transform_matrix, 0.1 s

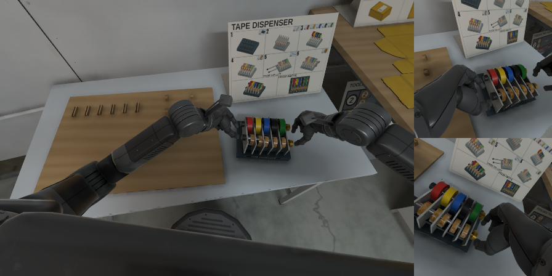R 420 -244 98, -10 14 -99, 99 5 -9, 21, tips 15 21 124, 15 72 125, 7 43 74, -10 40 66, -21 39 59. L 412 -44 109, -12 -67 -74, -98 -4 19, 17, tips 15 -25 124, 15 -70 125, 7 -44 74, -10 -40 66, -21 -39 60. Base. Head 7 58. Camera 77 7 622, 50 7 -87, 12 -99 -1
right matrix: -0.034 0.995 -0.096 0.420 0.989 0.047 0.137 -0.244 0.141 -0.091 -0.986 0.098; gripper: 0.021; thumb: 0.015 0.021 0.124; index: 0.015 0.072 0.125; middle: 0.007 0.043 0.074; ring: -0.010 0.040 0.066; little: -0.021 0.039 0.059
left matrix: 0.158 -0.981 -0.116 0.412 -0.743 -0.041 -0.668 -0.044 0.650 0.192 -0.735 0.109; gripper: 0.017; thumb: 0.015 -0.025 0.124; index: 0.015 -0.070 0.125; middle: 0.007 -0.044 0.074; ring: -0.010 -0.040 0.066; little: -0.021 -0.039 0.060
base: 0.000 0.000 0.000
head: 0.125 1.009

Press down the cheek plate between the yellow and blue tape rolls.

right matrix: -0.034 0.995 -0.096 0.420 0.989 0.047 0.137 -0.244 0.141 -0.090 -0.986 0.098; thumb: 0.015 0.022 0.124; index: 0.016 0.072 0.125; middle: 0.007 0.043 0.075; little: -0.022 0.039 0.059
left matrix: 0.042 -0.990 -0.137 0.408 -0.823 0.043 -0.567 -0.060 0.567 0.137 -0.812 0.130; gripper: 0.011; thumb: 0.015 -0.030 0.124; index: 0.015 -0.066 0.125; little: -0.021 -0.039 0.059
head: 0.122 1.008
